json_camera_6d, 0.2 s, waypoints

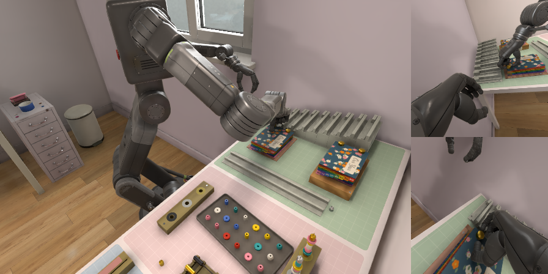R 300 -42 1028, 9 77 63, 48 -59 65, 15, tips 17 26 106, 17 68 108, 7 43 73, -10 40 65, -21 39 59. L 207 -228 1157, 11 96 26, -92 0 39, 31, tips 15 -24 124, 21 -70 125, 4 -69 125, -12 -70 122, -28 -72 109. Base. Camera 644, -7 -79 -60
{"right": {"position": [0.300, -0.042, 1.028], "rotation": [-0.874, -0.243, 0.421, 0.478, -0.588, 0.653], "gripper": 0.015, "thumb": [0.017, 0.026, 0.106], "index": [0.017, 0.068, 0.108], "middle": [0.007, 0.043, 0.073], "ring": [-0.010, 0.040, 0.065], "little": [-0.021, 0.039, 0.059]}, "left": {"position": [0.207, -0.228, 1.157], "rotation": [-0.375, 0.284, -0.883, -0.920, 0.003, 0.392], "gripper": 0.031, "thumb": [0.015, -0.024, 0.124], "index": [0.021, -0.070, 0.125], "middle": [0.004, -0.069, 0.125], "ring": [-0.012, -0.070, 0.122], "little": [-0.028, -0.072, 0.109]}, "base": [0.000, 0.000, 0.000]}

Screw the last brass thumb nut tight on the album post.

{"right": {"position": [0.301, -0.043, 1.028], "rotation": [-0.998, 0.048, 0.050, 0.007, -0.646, 0.763], "gripper": 0.015, "thumb": [0.017, 0.026, 0.107], "index": [0.017, 0.068, 0.108], "middle": [0.007, 0.043, 0.073], "ring": [-0.010, 0.040, 0.066], "little": [-0.021, 0.039, 0.060]}, "left": {"position": [0.207, -0.229, 1.157], "rotation": [-0.370, 0.282, -0.885, -0.922, 0.003, 0.387], "gripper": 0.031, "thumb": [0.015, -0.024, 0.124], "index": [0.021, -0.070, 0.125], "middle": [0.004, -0.070, 0.125], "ring": [-0.012, -0.071, 0.122], "little": [-0.028, -0.073, 0.109]}, "base": [0.000, 0.001, 0.000]}
